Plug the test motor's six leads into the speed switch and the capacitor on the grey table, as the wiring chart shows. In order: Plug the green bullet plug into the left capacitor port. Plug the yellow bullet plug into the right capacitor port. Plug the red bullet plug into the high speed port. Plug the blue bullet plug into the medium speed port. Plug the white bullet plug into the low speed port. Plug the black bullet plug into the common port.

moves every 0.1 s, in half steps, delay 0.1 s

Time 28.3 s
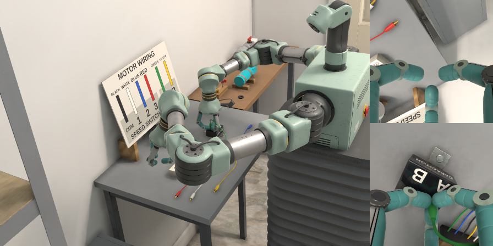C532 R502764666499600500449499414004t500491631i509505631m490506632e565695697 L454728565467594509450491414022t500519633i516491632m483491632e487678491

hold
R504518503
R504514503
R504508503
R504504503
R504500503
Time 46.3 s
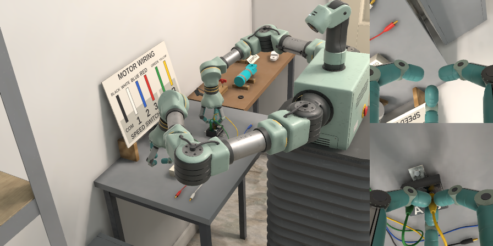C532 R505760672500600500598500522006t500491633i510506633m490506633e567682701 L454728565467594509450491414022t500519633i516491632m483491632e487678491

Rt500511491i483490485m517490485
hold
R504502501
R504508501
R504514501
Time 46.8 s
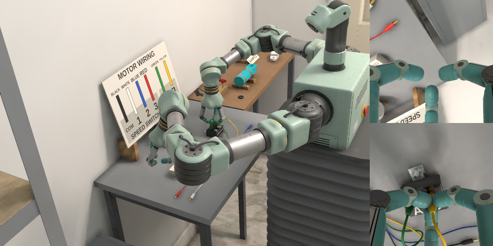C532 R505760672500600500598500522004t500491632i509505632m490506632e567682701 L454728565467594509450491414022t500519633i516491632m483491632e487678491

R504520501t500513489i481489483m519489483
R504526501t500515488i479488481m521488481
R504528501t500516487i477487478m523487478
R504526501
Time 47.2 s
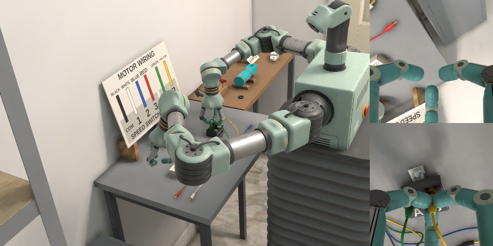C532 R505761672500600500598500522005t500491631i510505631m490506631e567683700 L454728565467594509450491414022t500519633i516491632m483491632e487678491

hold
hold
R504516501
R504512501
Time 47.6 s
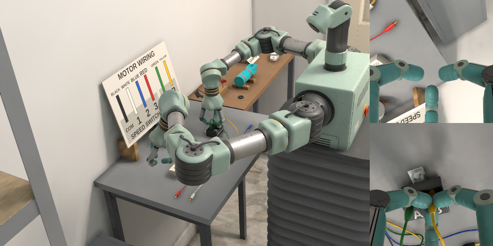C532 R505762672500600500598500521005t500491631i510505631m490506631e567683700 L454728565467594509450491414022t500519633i516491632m483491632e487678491

R504506501
R504502501
R504498501
R504494501
hold
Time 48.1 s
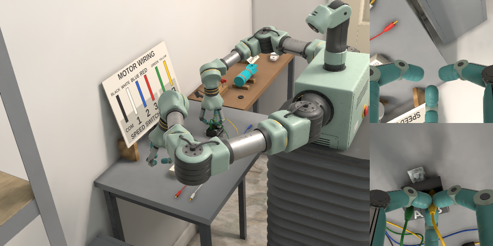C532 R505762672500600500598500522004t500491631i509505631m490506632e567683700 L454728565467594509450491414022t500519633i516491632m483491632e487678491

R504494501
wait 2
Rt500517486i477487477m523487477
hold
R502492500
hold
